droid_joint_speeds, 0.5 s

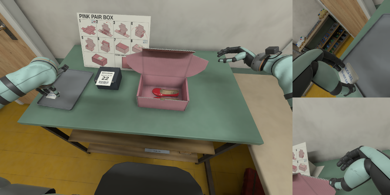R joints 32 52 -8 91 105 -53 55, 585 -257 1077, 15 90 -40, 99 -16 0, 30, tips 13 18 104, 18 60 105, 3 61 105. L joints 26 74 -26 110 87 -132 159, 420 481 949, 1 3 -100, -16 -99 -3, 43, tips 13 -11 105, 17 -65 105, 3 -67 106. Torso joints 289. Base. Head 6 50. Camera 109 7 1408, 58 6 -81, 10 -100 -1

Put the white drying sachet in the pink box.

[0.00, 0.00, 0.00, 0.00, 0.00, 0.00, 0.00, 0.63, 0.000, 0.000, 0.000, 0.000, 0.000, 0.000, 0.000, 0.000, 0.000, 0.09, -0.09, -0.05, 0.25, -0.13, 0.04, -0.30, 0.66, 0.000, 0.000, 0.000, 0.000, 0.000, 0.000, 0.000, 0.000, 0.000, 0.000, 0.000, 0.000, 0.000, 0.00, 0.00]
